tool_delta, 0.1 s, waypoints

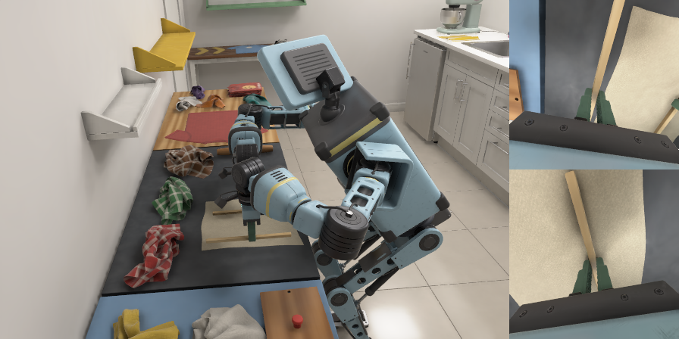R -50 783 1204, -1 100 2, -7 -2 100, 11. L -38 730 980, 0 100 0, -7 0 100, 11. Base. Camera 1600, -2 46 89, 100 4 0

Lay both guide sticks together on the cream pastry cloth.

R500500504500500500497 L500500500500500500497
